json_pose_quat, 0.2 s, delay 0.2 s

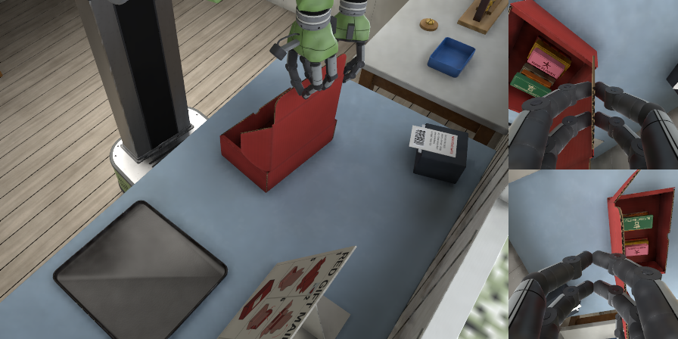R 684 -49 336, 7 3 -100, -99 11 -7, 0, tips 19 -7 147, 18 6 147, -18 6 147, -18 -7 147. L 624 149 211, 20 -24 -95, 78 62 1, 0, tips 19 6 146, 18 -6 146, -18 -6 145, -18 7 145. Base. Camera 1102 -606 976, -43 42 -80, 69 73 1
{"right": {"position": [0.684, -0.049, 0.336], "rotation": [0.037, -0.667, 0.744, -0.015], "gripper": 0.000, "thumb": [0.019, -0.007, 0.147], "index": [0.018, 0.006, 0.147], "middle": [-0.018, 0.006, 0.147], "ring": [-0.018, -0.007, 0.147]}, "left": {"position": [0.624, 0.149, 0.211], "rotation": [0.142, 0.431, 0.889, -0.066], "gripper": 0.000, "thumb": [0.019, 0.006, 0.146], "index": [0.018, -0.006, 0.146], "middle": [-0.018, -0.006, 0.145], "ring": [-0.018, 0.007, 0.145]}, "base": [0.000, 0.000, 0.000]}

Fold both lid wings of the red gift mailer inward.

{"right": {"position": [0.684, -0.017, 0.309], "rotation": [0.026, -0.707, 0.706, -0.022], "thumb": [0.019, -0.003, 0.145], "index": [0.018, -0.001, 0.144], "middle": [-0.018, -0.001, 0.144], "ring": [-0.018, -0.001, 0.144]}, "left": {"position": [0.624, 0.150, 0.210], "rotation": [0.141, 0.431, 0.889, -0.066], "thumb": [0.019, -0.019, 0.131], "index": [0.018, 0.027, 0.122], "middle": [-0.018, 0.027, 0.123], "ring": [-0.018, -0.027, 0.123]}, "base": [0.000, 0.000, 0.001]}
